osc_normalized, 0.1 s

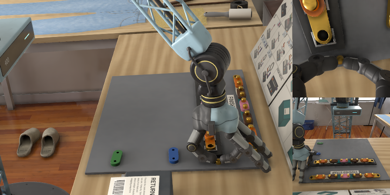R 775 -288 775, 6 -1 -100, 98 -20 6, 7, tips 0 -18 157, 30 120 161, 0 12 159, -30 119 162. Camera 714 -1305 1512, -10 88 -47, 99 6 -9

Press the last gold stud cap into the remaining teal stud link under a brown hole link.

[-0.006, 0.007, 0.070, 0.000, 0.001, -0.014, 1.00, 0.000, 0.010, 0.002, 0.000, -0.012, 0.011, 0.000, -0.007, -0.001, 0.000, -0.020, 0.017]
